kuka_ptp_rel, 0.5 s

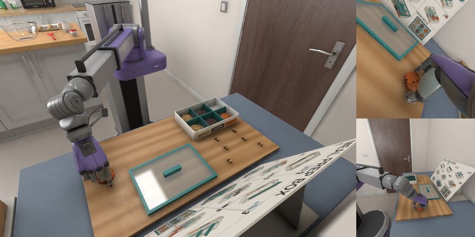R joints 38 90 207 24 -63 -45, 695 -412 26, -2 0 -100, 100 0 -2, 37, tips 15 9 122, 15 85 123, 6 36 87, -8 32 78, -18 32 70. Torso joints 612. Base. Camera 1093 -429 511, -62 47 -63, 60 80 0

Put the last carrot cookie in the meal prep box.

GRIP(22.3)
SET_thumb({thumb_x 0.1, thumb_y 11.8, thumb_z -0.2})
SET_index({index_x 0.1, index_y -9.5, index_z -0.1})
